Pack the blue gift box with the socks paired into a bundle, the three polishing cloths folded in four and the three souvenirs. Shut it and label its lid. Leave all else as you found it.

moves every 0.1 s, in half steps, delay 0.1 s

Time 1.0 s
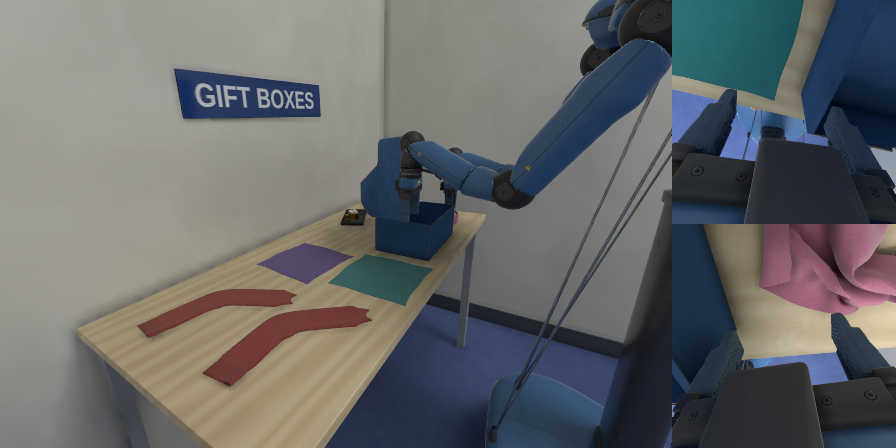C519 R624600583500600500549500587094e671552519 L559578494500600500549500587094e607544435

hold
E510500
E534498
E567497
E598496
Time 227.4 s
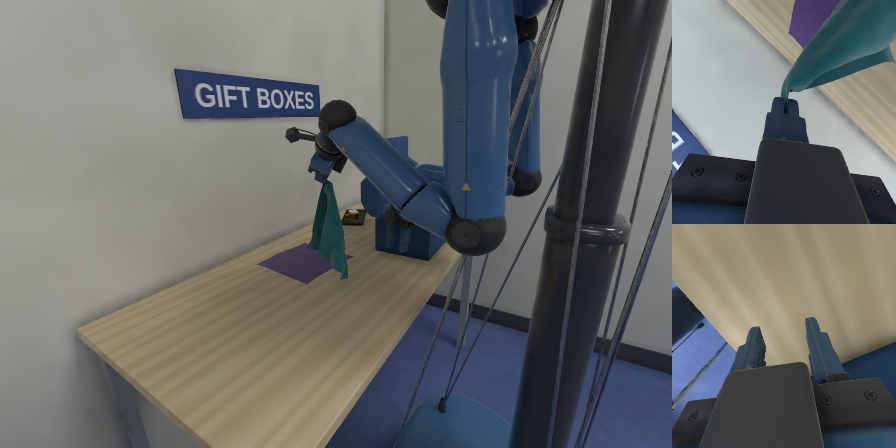C519 R545597473493600495440500580044e628544464 L490537455478561576455563436002e557545372

hold
hold
hold
hold
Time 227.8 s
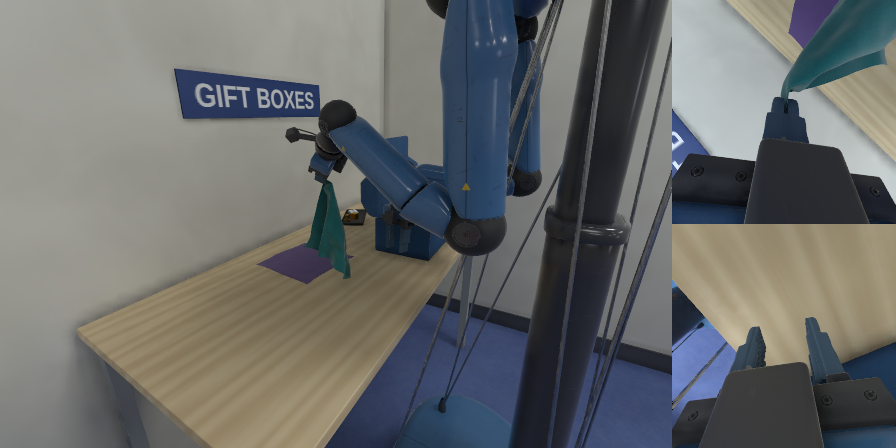C519 R545597473493600495440500580044e628544464 L490537455478561576456563436002e557545372

hold
hold
hold
hold
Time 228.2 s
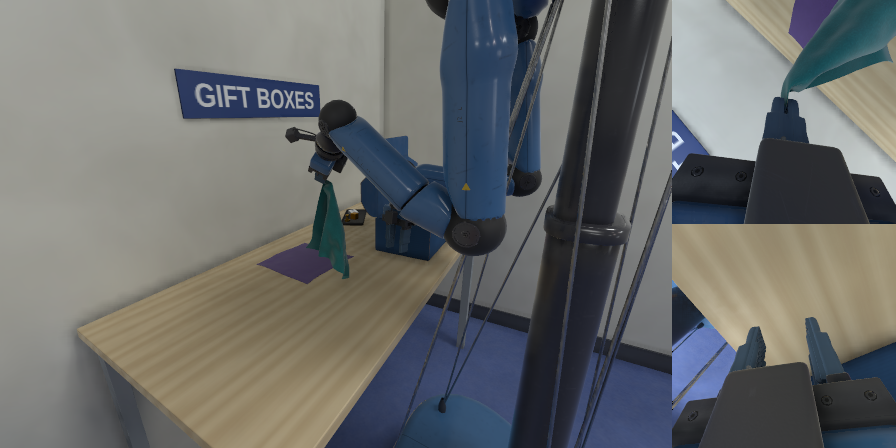C519 R545597473493600495440500580044e628544464 L490537455478561576456563436002e557545372

hold
hold
hold
hold
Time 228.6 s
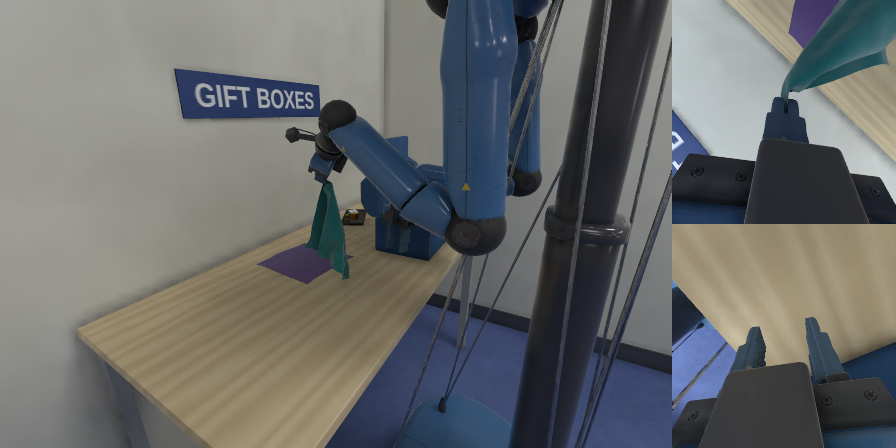C519 R545597473493600495440500580044e628544464 L490537455478561576456563436002e557545372

hold
hold
hold
hold
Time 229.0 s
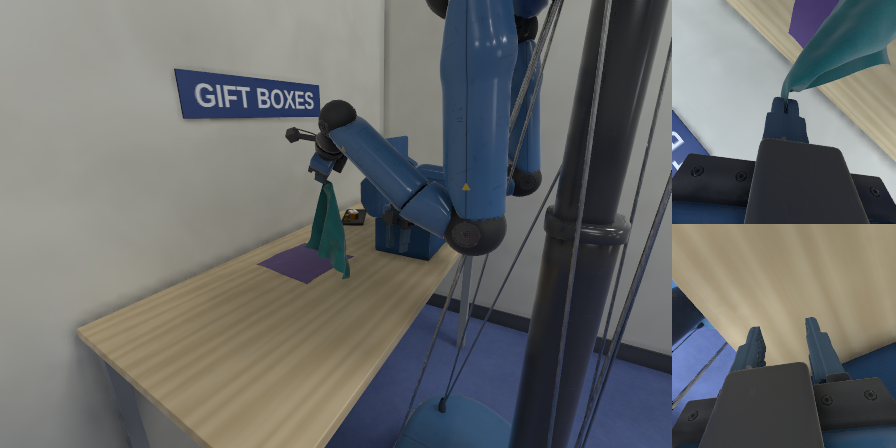C519 R545597473493600495440500580044e628544464 L490537455478561576456563436002e557545372

hold
hold
L503518489490500499500
L505536477480498498500
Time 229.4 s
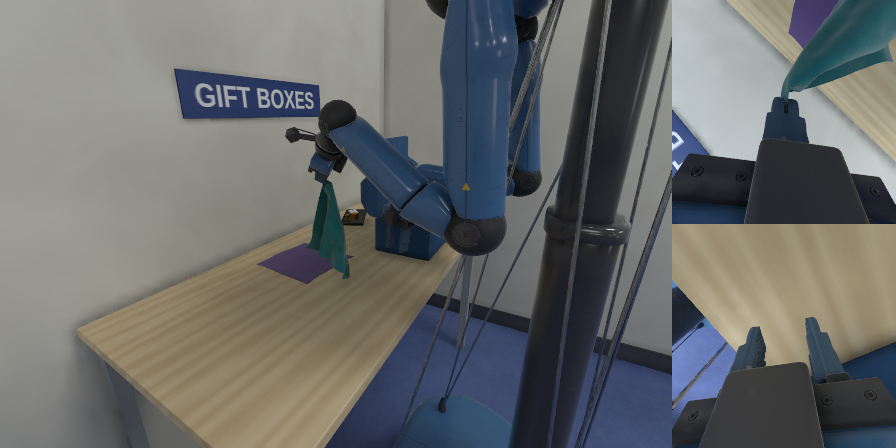C519 R545597473493600495440500580044e628544464 L490537455478561576456563436002e557545372

L503548470477498498500
L503556465474498498500
L505556457473496496500
L505554455473494496500
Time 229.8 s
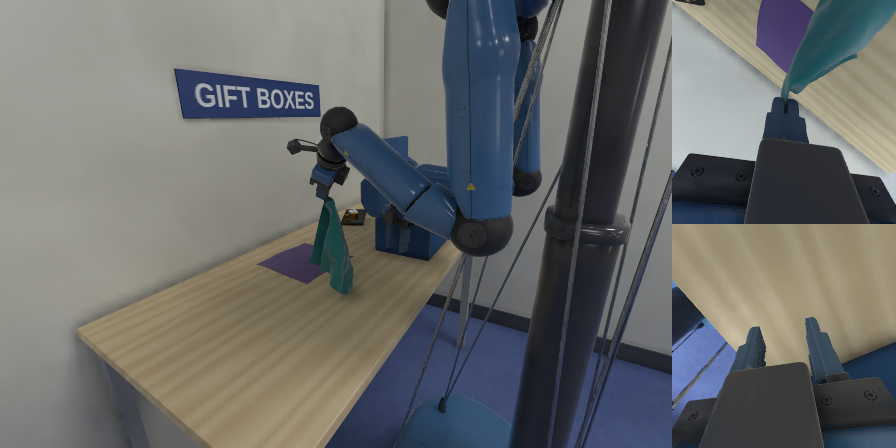C519 R545597473493600495440500580044e628544464 L491549448479575563458551425002e559545370

L506552450472494495500
L506550448470494497500
L507550443470492497500
L508550442469492495500
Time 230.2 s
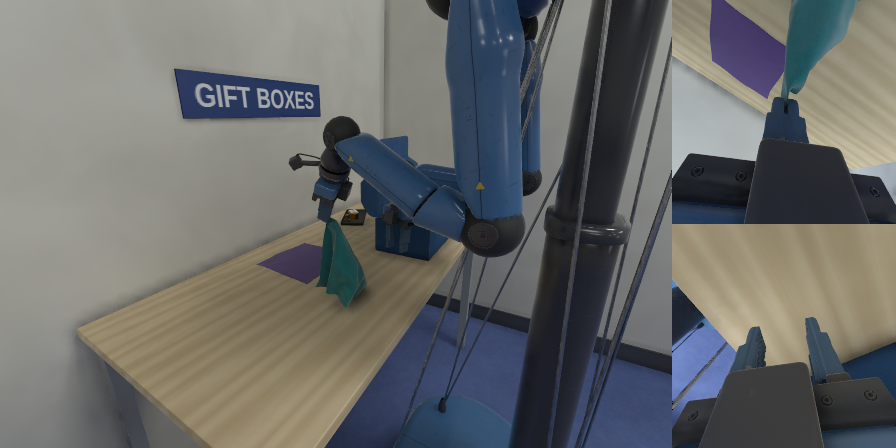C519 R545597473493600495440500580044e628544464 L492560436478587544463535414002e562544368

L507550440470492494500
L506550442472492495500
L507550440476490496500
L507548438480488498500
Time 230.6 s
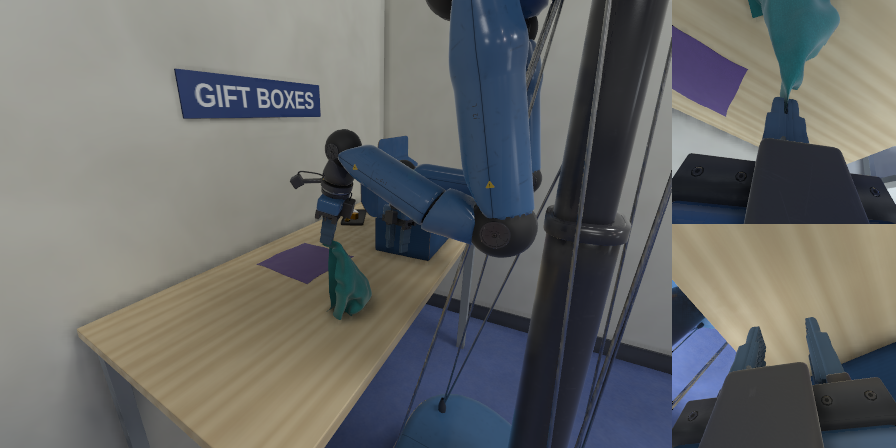C519 R545597473493600495440500580044e628544464 L494570425480595526469519407002e566543366

L507550435482488496500
L508552433482486496500
L507552432483486498500
L507552432483486498500
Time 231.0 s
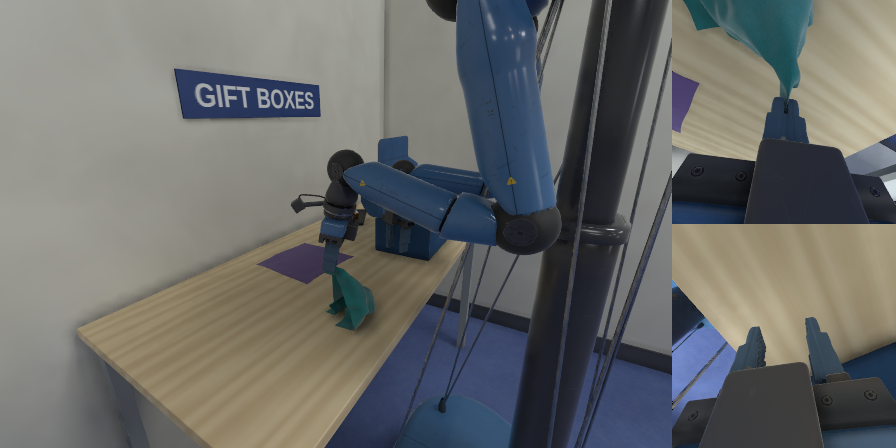C519 R545597473493600495440500580044e628544464 L495583409481598508480504402002e572541363

L507546438482486499500
L507542443480488498500
L507534452482488496500
L506526462484488496500
